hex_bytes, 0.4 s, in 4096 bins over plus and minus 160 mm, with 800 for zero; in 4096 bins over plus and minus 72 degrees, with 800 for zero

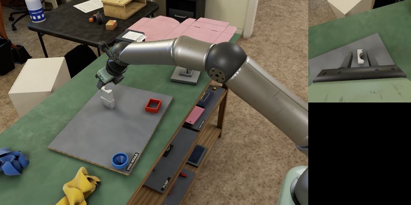R -224 647 888, -46 79 40, 65 0 76, 44. Camera 778, -3 65 76, 100 5 0

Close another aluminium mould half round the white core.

7938009818008008009A2
